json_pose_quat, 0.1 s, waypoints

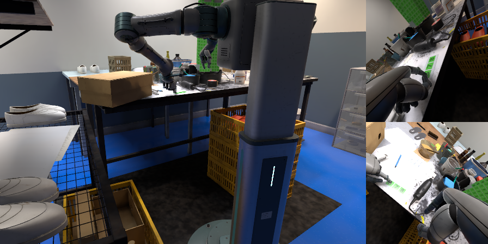R 547 20 961, -24 -9 -97, 90 34 -25, 11, tips 15 27 122, 15 68 123, 6 36 87, -8 32 78, -18 32 70. L 506 243 800, 8 -2 -100, -92 38 -9, 0, tips 33 -78 95, 28 -111 115, 5 -29 74, -8 -26 68, -19 -28 64. Camera -800 504 1083, 92 -23 -32, -24 -97 1
{"right": {"position": [0.547, 0.020, 0.961], "rotation": [0.073, -0.563, -0.816, 0.104], "gripper": 0.011, "thumb": [0.015, 0.027, 0.122], "index": [0.015, 0.068, 0.123], "middle": [0.006, 0.036, 0.087], "ring": [-0.008, 0.032, 0.078], "little": [-0.018, 0.032, 0.070]}, "left": {"position": [0.506, 0.243, 0.800], "rotation": [0.029, -0.558, 0.829, -0.033], "gripper": 0.000, "thumb": [0.033, -0.078, 0.095], "index": [0.028, -0.111, 0.115], "middle": [0.005, -0.029, 0.074], "ring": [-0.008, -0.026, 0.068], "little": [-0.019, -0.028, 0.064]}}

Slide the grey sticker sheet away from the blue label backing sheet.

{"right": {"gripper": 0.010, "middle": [0.006, 0.037, 0.088], "ring": [-0.009, 0.031, 0.077], "little": [-0.018, 0.032, 0.071]}, "left": {"position": [0.493, 0.239, 0.799], "rotation": [0.028, -0.558, 0.829, -0.031], "index": [0.029, -0.108, 0.117], "ring": [-0.008, -0.026, 0.069], "little": [-0.018, -0.029, 0.064]}}
